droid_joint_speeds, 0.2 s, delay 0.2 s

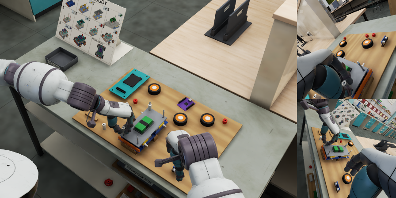R joints 146 72 -79 122 103 -72 9, 633 -250 990, 0 0 -100, 71 70 0, 85, tips 21 6 153, 34 110 155, 9 111 155. L joints 143 48 -93 125 69 -64 53, 697 42 868, 5 -2 -100, -86 51 -6, 3, tips 21 -46 153, 34 -69 155, 9 -70 154. Torso joints 198. Base. Camera 111 -545 1905, 54 42 -72, 61 -79 0

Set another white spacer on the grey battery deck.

[0.00, 0.00, 0.00, 0.00, 0.00, 0.00, 0.00, 0.29, 0.000, 0.000, 0.000, 0.000, 0.000, 0.000, 0.000, 0.000, 0.000, -0.01, 0.00, 0.00, 0.01, -0.02, 0.00, 0.01, 1.00, 0.000, 0.000, 0.000, 0.000, 0.000, 0.000, 0.000, 0.000, 0.000, 0.000, 0.000, 0.000, 0.00]
